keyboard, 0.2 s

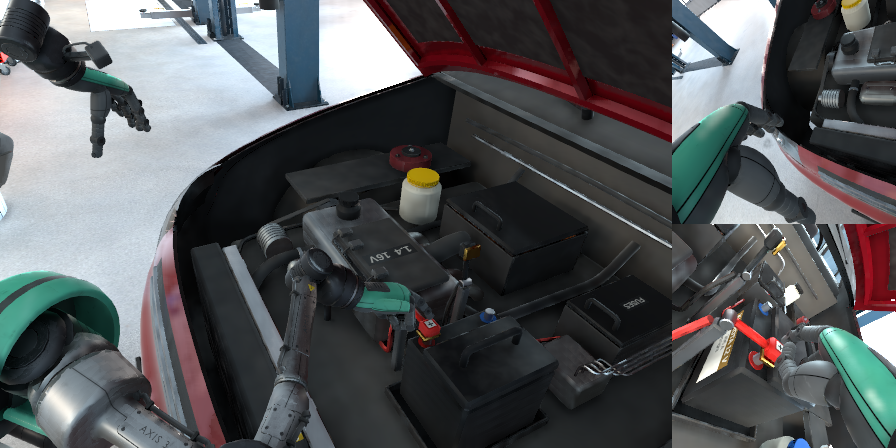R 128 616 557, 36 92 -16, 90 -30 30, 0, tips 33 78 94, 29 109 122, 6 40 64, -10 38 59, -22 37 54. L -370 337 748, 0 100 0, -33 0 -94, 96, tips 15 12 123, 21 -106 124, 4 -106 125, -13 -107 122, -28 -104 102. Camera 1435, 1 57 82, 100 -2 0

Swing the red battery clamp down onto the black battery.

R> a1 r30 w24
